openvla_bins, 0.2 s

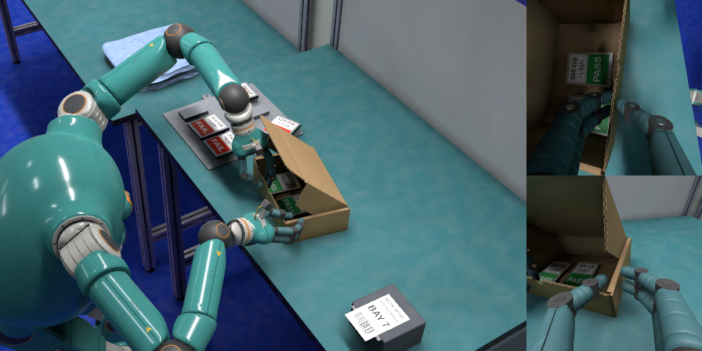R 70 108 1745, 75 -10 66, 58 59 -57, 18, tips 0 -18 146, 12 17 146, -12 17 147. L -1 16 1870, 30 86 42, -91 39 -16, 2, tips 0 11 147, 12 -8 147, -12 -7 147. Base. Camera 1327, 2 -74 -67

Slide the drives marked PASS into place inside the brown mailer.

129 126 125 128 128 128 37 128 128 128 128 128 128 128 128 128 129 126 127 132 127 130 0 128 120 125 128 129 125 128 136 125 128 128 128
